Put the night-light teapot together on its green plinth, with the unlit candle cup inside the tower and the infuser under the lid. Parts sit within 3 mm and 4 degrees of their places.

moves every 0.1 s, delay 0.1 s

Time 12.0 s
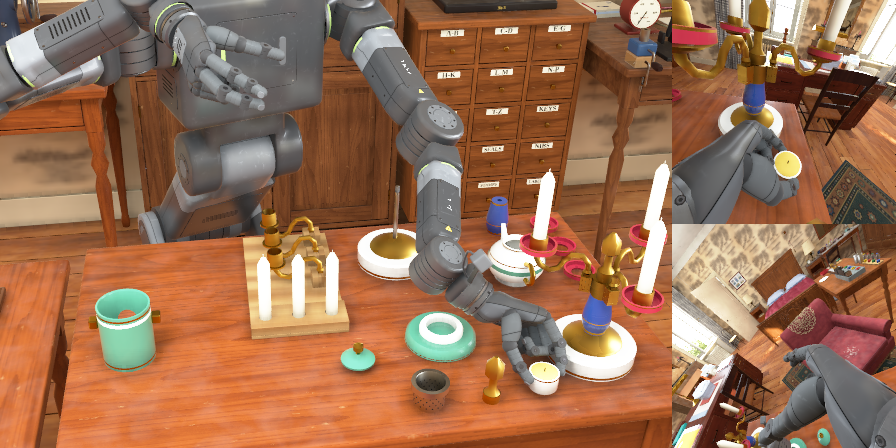C531 R477599510594532491486514402096t515488623i523606624m506606625r490540566l479539560e365618529 L578705492528567431407500463024t515480624i516426625m506456568r490460561l479460555e543655589

R505523491499486503500 L481481510501511501500
R506528487497483503500 L476485515500516501500m500500497r500499497l500499498
R505531483495482501500 L474489517500519500500
R503538475492484499500 L474493518500520500500m500500497l500499498
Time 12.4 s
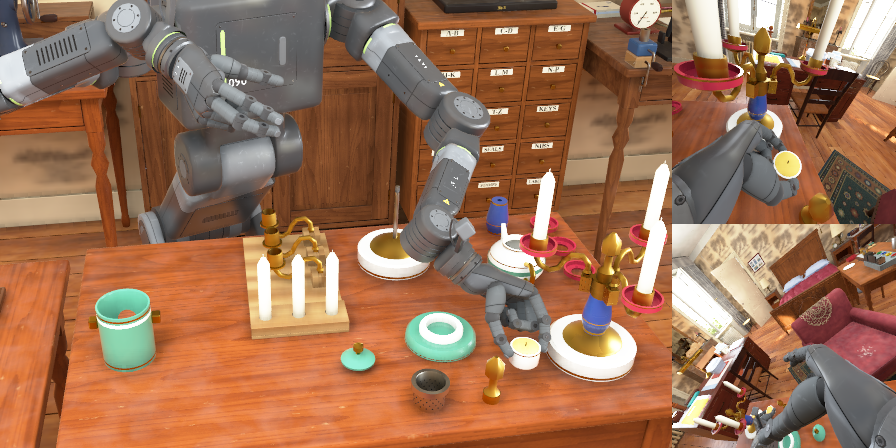C531 R480610506593535511508509401096t515488623i523606624m506606625r490540566l479539560e360623532 L568697499513567427402500482024t515480624i516426625m506456565r490459557l479459552e558655600

R500542467490487496500 L477494516500520500500m500499498r499499499e533496537
R497545460489491493500 L480496515500520500500e531493536
R492544457488495491500 L483497513500521500500e528492535
R486542457487500491500 L483498514500521500500r500498499e525493535
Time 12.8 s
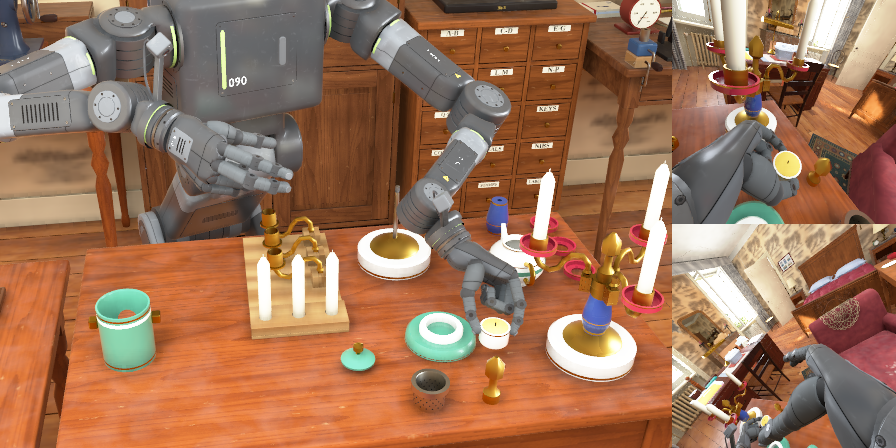C531 R479627492594530518522493403096t515488623i523606624m506606625r490540566l479539560e357629535 L559695506492567426401500510024t515480624i516426625m506455563r490458557l478459551e568654612

R482540458488503491500 L483498515500520500500e523491534
R479539464489504492500 L483499516500519501500
R477537469490505493500 L483498515500518501500
R472536474491508495500 L484500514500518500500
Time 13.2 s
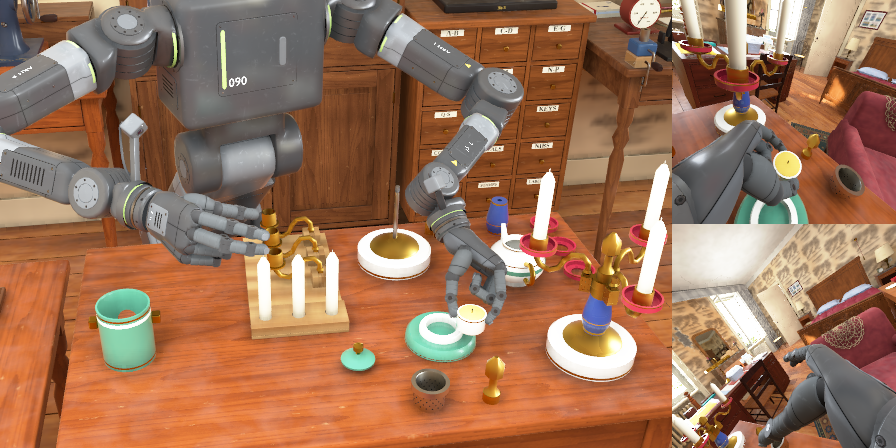C531 R470644478597521508513473405096t515488623i523606624m506606625r490540566l479539560e356638538 L550694514470567432408500540024t515480624i516426625m506455563r490457556l478459551e575651622

R468536479493510497500 L485501512500518500500
R464536486495511499500 L488502511500517500500
R462534496497512502500 L491503508500515500500
R460533505500512504500 L494505505500513500500
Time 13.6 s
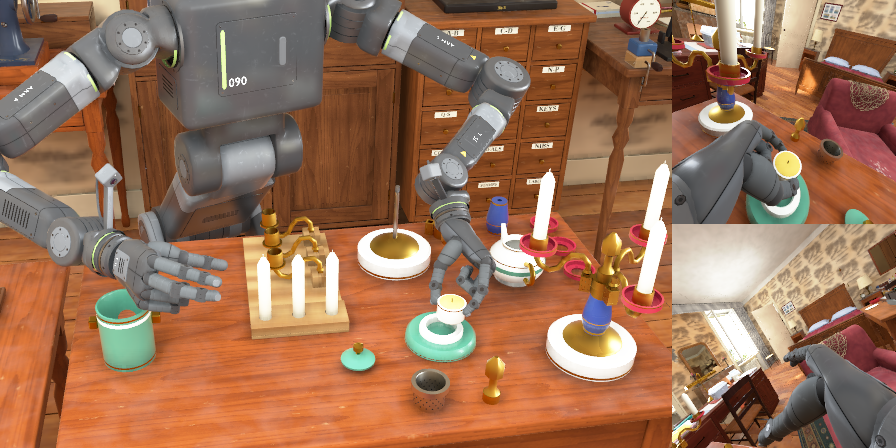C531 R457656474598521493500466406096t515488623i523606624m506606625r490540566l479539560e353655550 L545694519457567439418500558024t515480624i516426625m506455563r490457556l478459551e579648628

R457532513503513507500 L496508503500509500500
R456529521505512509500e485532563 L497509501500506500500
R456525527508511510500e484522563 L498507500
R459523531510509511500
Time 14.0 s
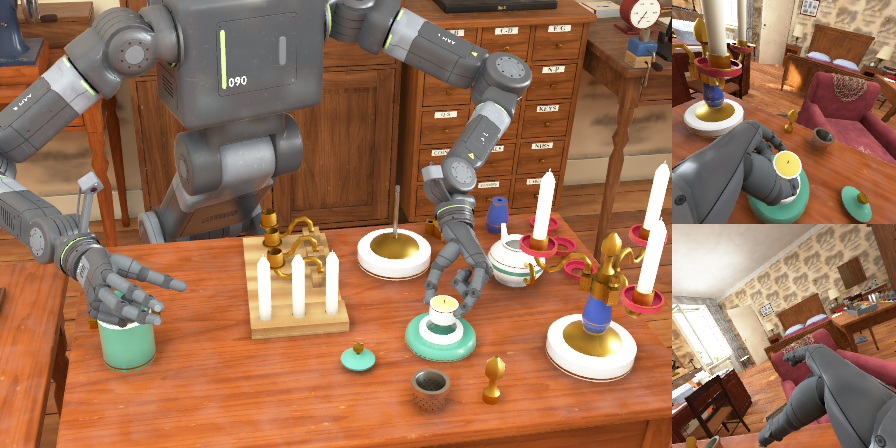C531 R439668482592533478487471405096t515488623i523606624m506606625r490540566l479539560e346665572 L544697520451567444424500565024t515480624i516426625m506455563r490457556l478459551e580648630

R461521534511508511500
R463519537513506512500 Lt503482496i501518496
R465517539514505512500
R468515539514503512500
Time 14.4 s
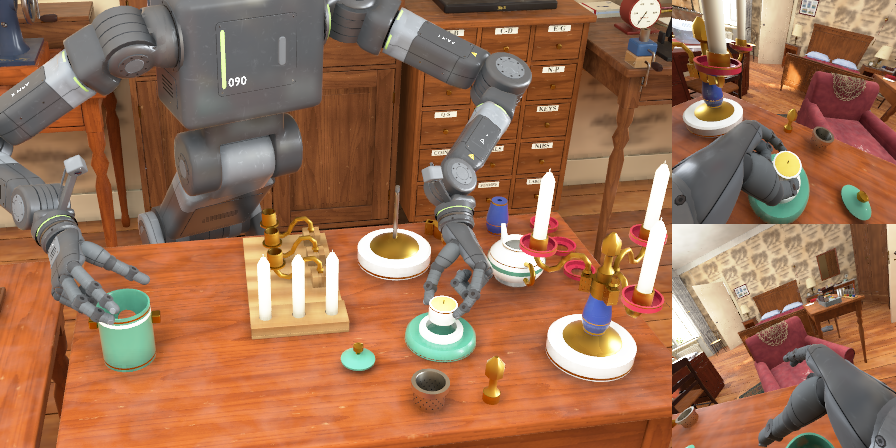C531 R422675497582552476481485403096t515488623i523606624m506606625r490540566l479539560e338660591 L544697520451567444424500565024t516480624i515426625m506455563r490457556l478459551e580648630

R471514536513502511500e486477544
R476512531512501509500e494487541
R483509523509501506500e501498536 L500501498501500500500
R490507514506500504500e504504528
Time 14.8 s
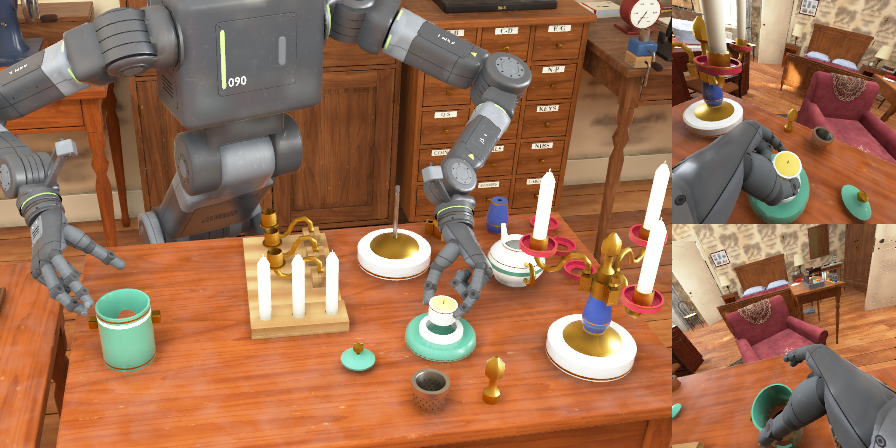C531 R411680511574565482479498402096t515488623i523606624m506606625r490540566l479539560e335654604 L544697520451567444424500565024t516480624i515426625m506455563r490457556l478459551e580647630

R495505506
hold
R500502499501500500500
Lt500482496
hold
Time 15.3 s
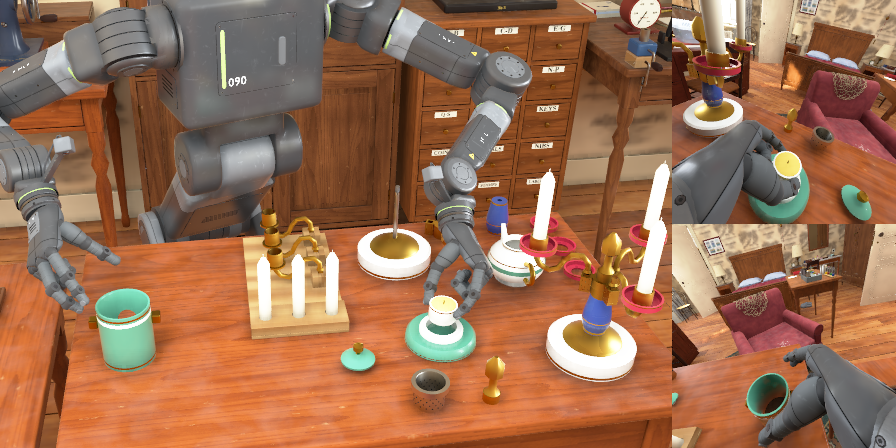C531 R410681513573567484479500402096t515488623i523606624m506606625r490540566l479539560e335654607 L544697520451567444424500565024t516480624i515426625m506455563r490457556l478459551e580647629

hold
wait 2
R500503497
hold
hold
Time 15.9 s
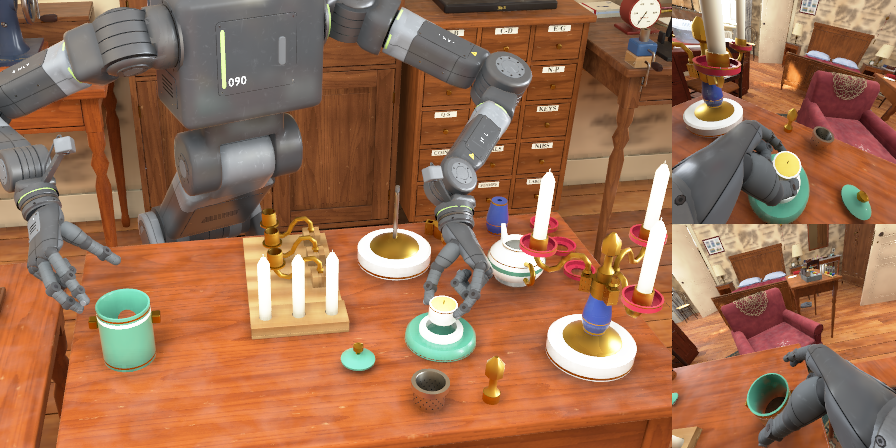C531 R410681513573567484479500402096t515488623i523606624m506606625r490540566l479539560e335655606 L544697520451567444424500565024t515480624i515426625m506455563r490457556l478459551e580647629

hold
R503507497t500502501i500499501m500498500 L500507499499500500500e503500510
R507512495t500505501i500496501l500501499 L500512499499500499500e501504511
R509515494t500501501i500498501l500501500 L499513499
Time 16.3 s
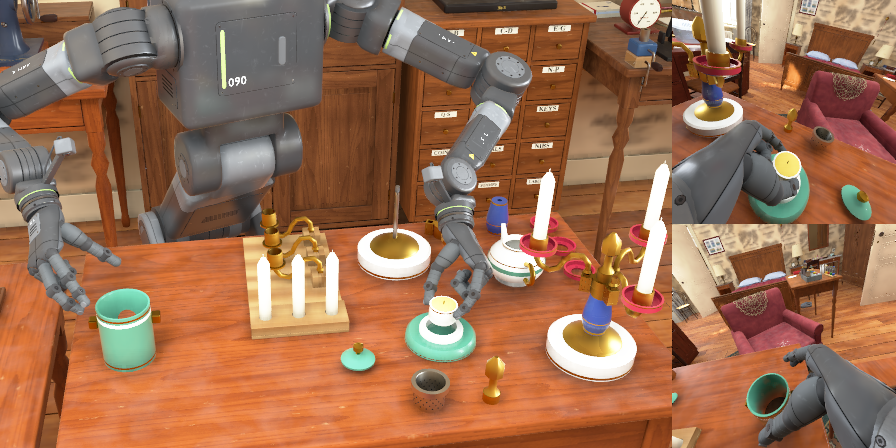C531 R411683512573567484479500402096t515489623i523605625m506605625r490540566l479539560e336656605 L544698520451567443424500565024t515480624i515426625m506455563r490457556l478459551e579648629

R509516494i501501500 L500511499
R509515495 L500511498
R509514496 L500510498
R508512497 L499506498
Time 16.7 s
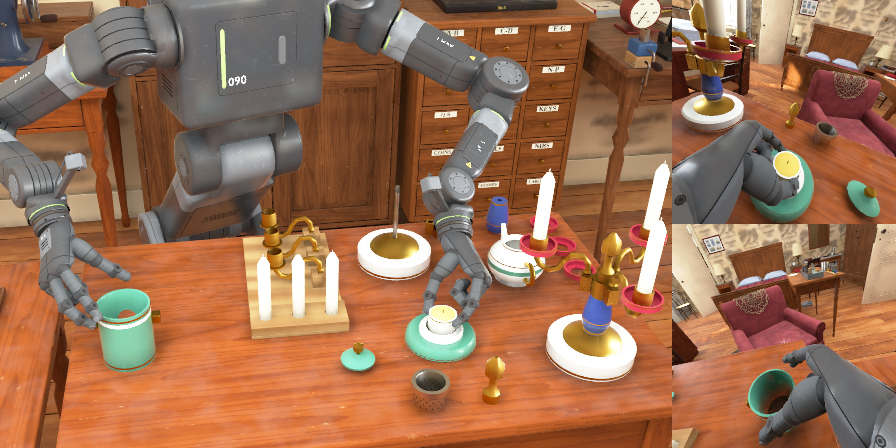C531 R415688511573567484479500402096t515489623i524603625m506605625r490540566l479539560e339661603 L544702520452567443424501565024t515480624i515426625m506455563r490457556l478459551e578651630

R507510497
R504507498
L500502499
hold
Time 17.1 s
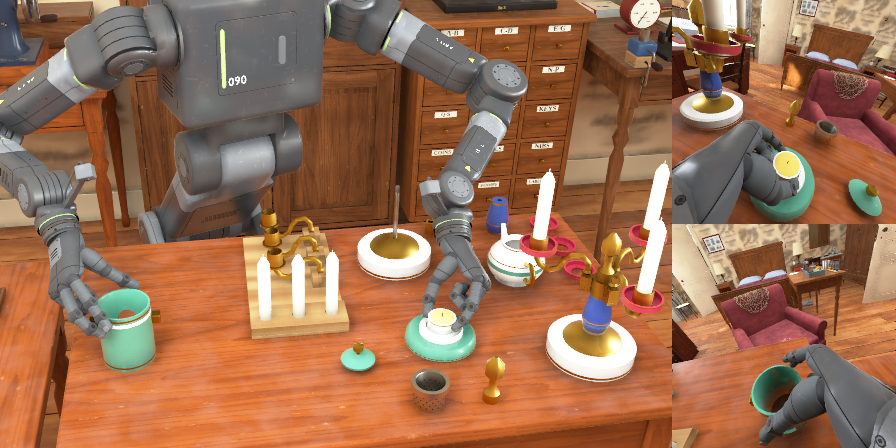C531 R417691510573567484479500402096t515489623i524604625m506605625r490540566l479539560e340664602 L544703520452567443424501565024t515480624i515426625m506455563r490457556l478459551e578651630

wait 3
Rt500505501i500497500m500497500 Lt501487498i502514498
Rt500507501i500495500m500495500 Lt500496499i500505499
Ri500495500m500495500 Lt500501500i500499500
Ri500495500m500495500 Lt500501500i500499500
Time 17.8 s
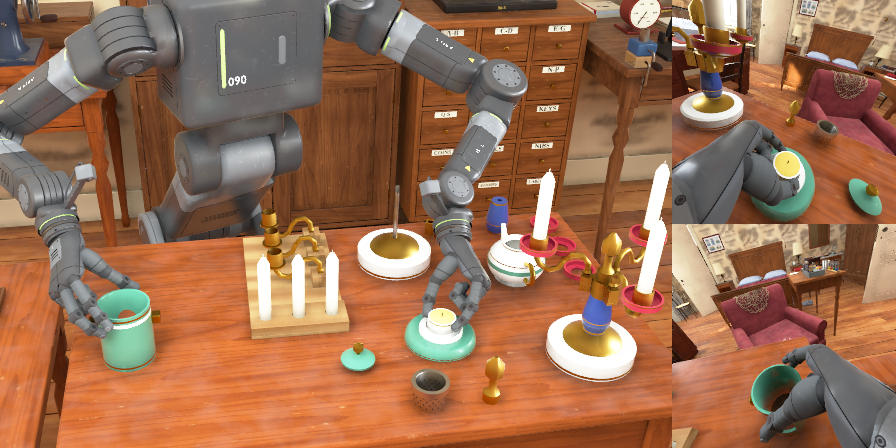C531 R417691510573567484479500402091t515494624i524599625m506601625r490540566l479539560e340664602 L544703521452567443424501565025t515481624i515425625m506455563r490457556l478459551e578651630

Rt500498500i500494500m500495500 Lt500501500i500498500
Rt500497500i500495500m500495500 Lt500502500i500498500
Ri500499500m501495500 Lt500506500i500495500m500500502r500501501l500501501
Rm501495500 Lt500511500i500490500m500501505r500500503l501502503
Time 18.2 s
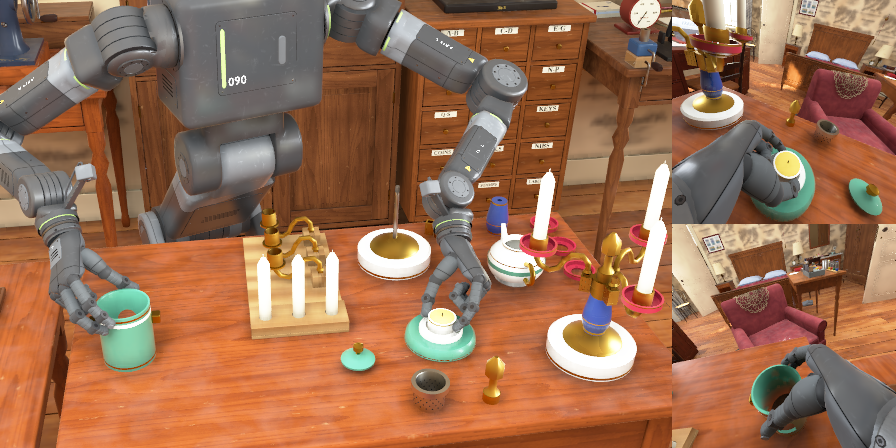C531 R417691510573567484479500402085t515493624i524594625m506594625r490540566l479539560e340664602 L544703521452567443424501565031t515484624i515422625m506455563r490457556l478459551e578651630

Ri500501500m500495500 Lt500515500i500486500m500502507r500502506l501502505
Rm500499500 Lm500501507r500501503
Rt500511503i499494501m500495500r500501499l500500499 Lm500500506r500503504
Rt500523503i499488501m500490499r500500497l500500497 Lr500502504l500500502
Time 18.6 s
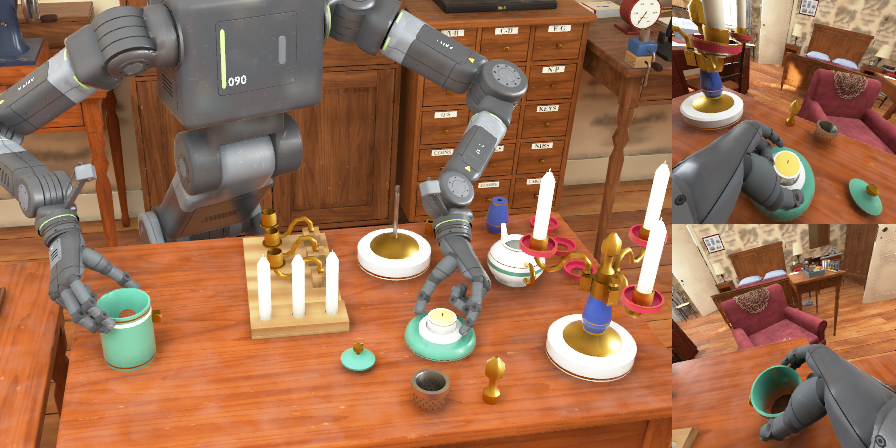C531 R417691510573567484479500402085t515493624i524594625m506591625r490540566l479539560e340664602 L544703521452567443424501565050t515498624i515408625m506457571r490459561l479461556e578651630

Rt501531501i499484500m500486498r500500497
Rt501527500r500500497l501500497 Lm500500501l500500502
R500500498t501527499i499486499m500486498r500500497 Lr500499501
R501493498i499486500r500500497l501501498 Lr500499501l500500502
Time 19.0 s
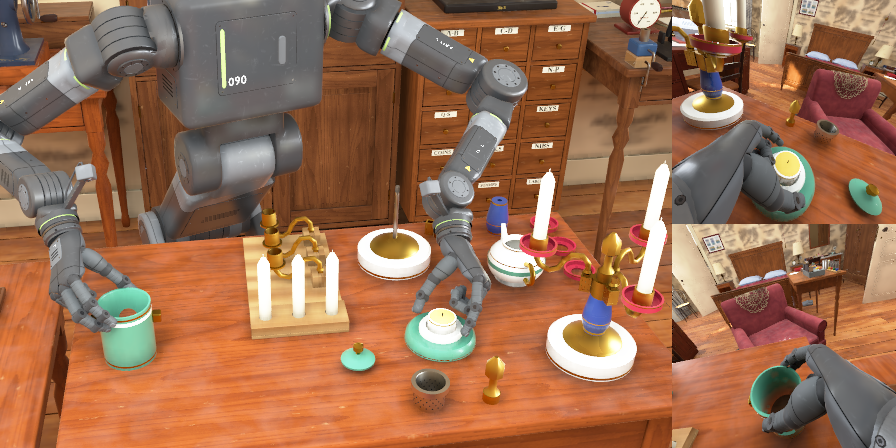C531 R417691510573567484479500402073t515500626i524590626m506588625r490540562l479540556e340664602 L544703521452567443424501565052t515499624i515408625m506457574r490461565l478461558e578651630

R505485497500499500500r500500497l500500498 L500501498500499500500
R518482495500497500500t502527500r500500497l500500498 Lr500500501
R533482492500495500500 L500500499500499500500
R546487490500493500500t503527500r500501498l500501498 L502494501500499500500
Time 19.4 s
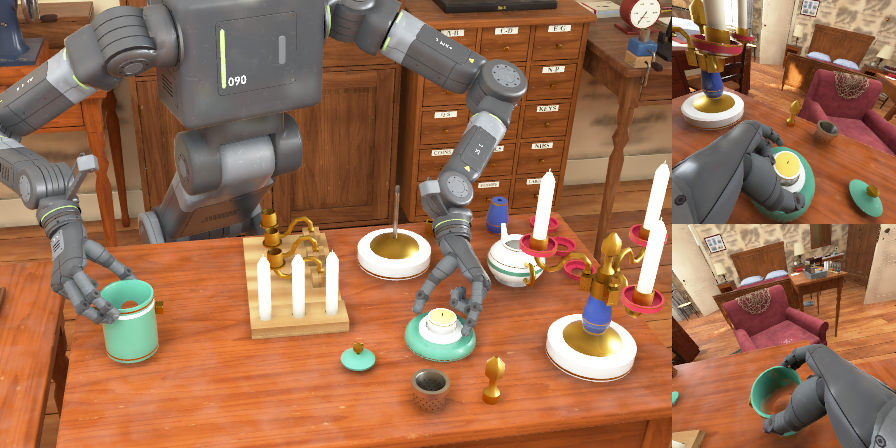C531 R425684509573567487483500402073t514500625i524589626m506588625r491540558l479540553e341665595 L544703521453567443424501565052t515499624i515408625m506457574r490460566l478461560e578651630

R552492489500491500500 L506486505
R554495489500491499500 L510477511500498500500
R555495489500491499500r499501499l500501499 L514473518500496500500e515480531
R556495491500491500500 L519473528499492501500e514481540
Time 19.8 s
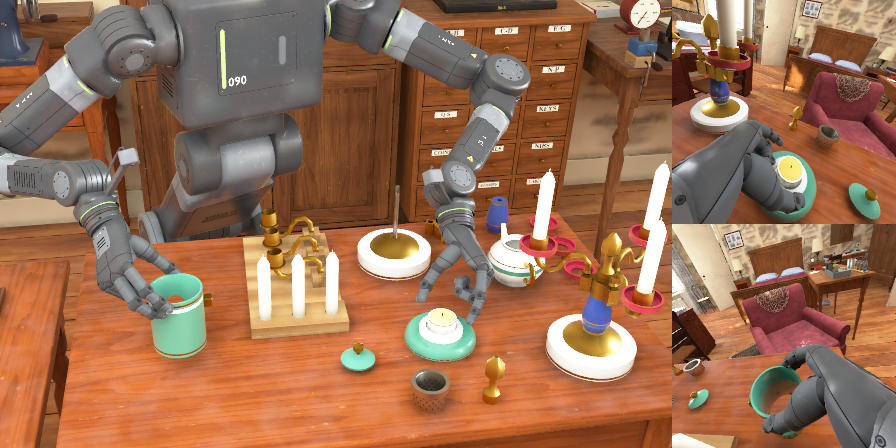C531 R444681506574567495493500400073t515500625i524589626m506588625r491541557l479541552e349670574 L547696524454567441422501563052t515499624i515408625m506457574r490460566l478461560e582646635

R556495492500491500500 L524477537499488501500e512484549
R556495494500491500500r500502499 L527483542499486502500e509484555
R557495496500491499500 L529490545499486502500
R557495498500491499500e553518475 L530495546499487501500
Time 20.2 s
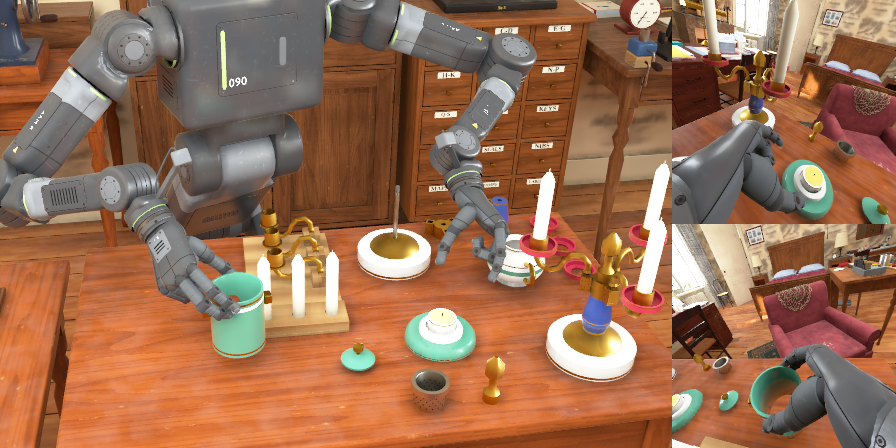C531 R470679503574567506508500400073t515500625i524589626m506588625r490543556l478542551e367676558 L559686542465565432411500546052t515499624i515408625m506457574r490460566l478461560e585641653

R557496501500491500500e555516478 L531499547499487501500
R556495504500491500500 L531501547498487501500
R556495506500491500500 L530501546498487501500
R555495509500491500500 L527501541499488500500
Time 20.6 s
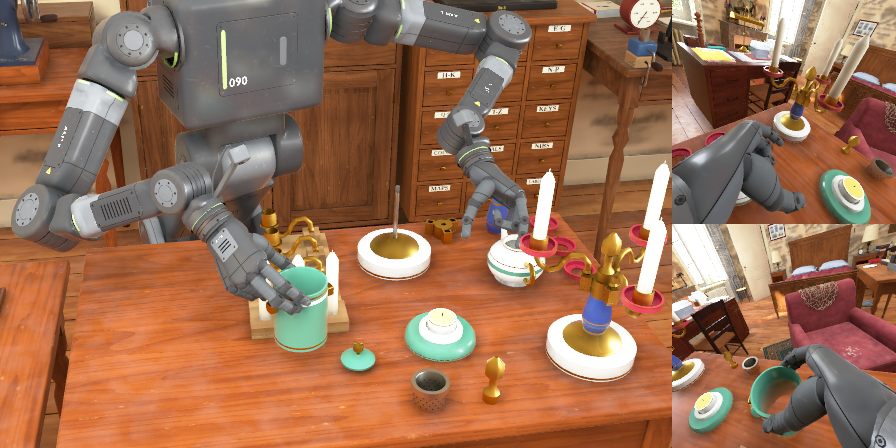C531 R491677505573567514519500402073t515500625i524589626m506588625r490543556l478542551e388680548 L571686560476563426405500531052t515499624i515408625m506457574r490460566l478461560e584634672

R555495511500491499500e552503490 L524501536499489500500
R554495513500491499500e552501493 L518501526499492500500
R554495514500492500500e552498495 L512501517499495500500
R554495515500492500500e552495496 L506501507500497500500
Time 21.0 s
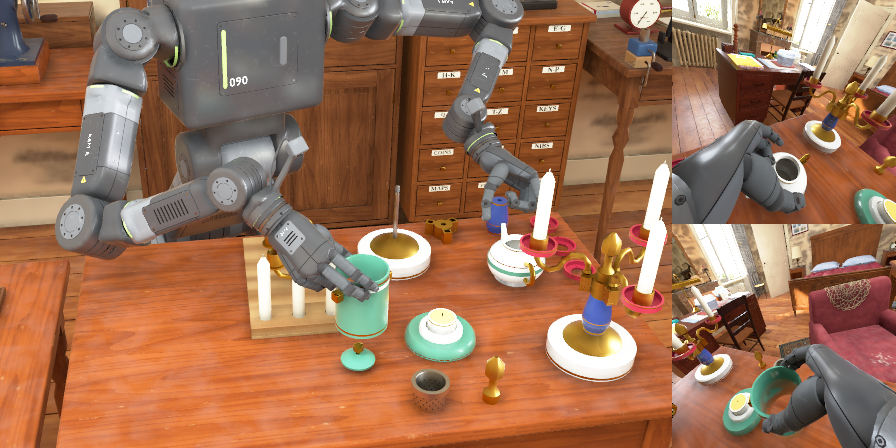C531 R514674510571567523531500405073t515500625i524589626m506588625r490543556l478542551e407680544 L581686574486561422402500518052t515499624i515408625m506457574r490460566l478461560e582628681

R552496515500492500500e550494498 L502501501
R547498514500492500500e543491497
R541501512500494500500e532486492
R528506508500496499500e519485490
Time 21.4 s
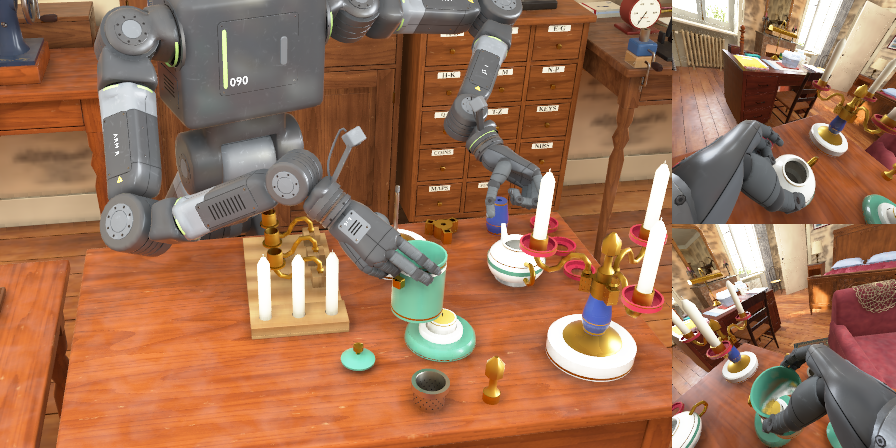C531 R535673517567567531542500409073t515500625i524589626m506588625r490543556l478542551e423675541 L582686575488562422401500516052t515499624i515408625m506457574r490460566l478461560e582628682

R515510503501497499500e508489492
R505508499e504494497
R501504498
R499502498500500500500
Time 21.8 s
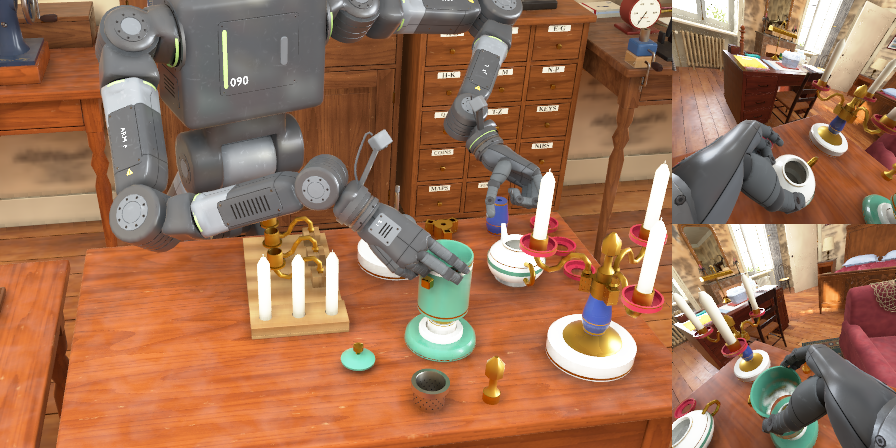C531 R541675519567567534545500411073t515500625i524589626m506588625r490543556l478542551e424672538 L582686575488562422401500516052t515499624i515408625m506457574r490460566l478461560e582628682

hold
Rt503527500
hold
hold
